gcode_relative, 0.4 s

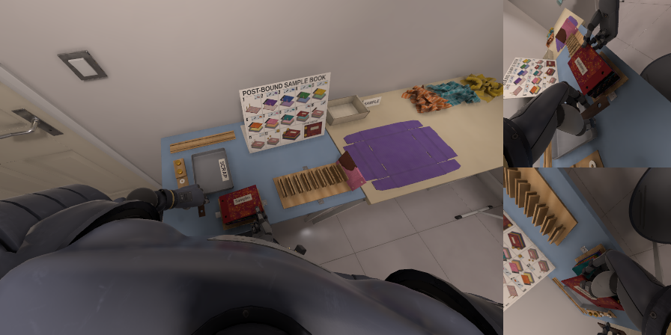R 257 24 96, 83 55 2, 16 -21 -96, 0, tips 15 40 124, 24 53 125, 1 52 124, -10 40 61, -21 37 54. L 230 248 97, 15 8 -99, -48 88 0, 10, tips 15 -30 124, 15 -66 126, 6 -44 68, -10 -42 60, -21 -40 54. Base. Head 13 63. Camera 111 15 736, 44 11 -89, 23 -97 0

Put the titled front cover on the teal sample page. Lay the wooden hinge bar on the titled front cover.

T1 G91 G1 X0.1 Y0.0 Z2.8 A-1.2 B-0.5 C0.0 S0.5
T2 G91 G1 X0.0 Y0.0 Z0.0 A0.0 B0.0 C0.0 S0.0
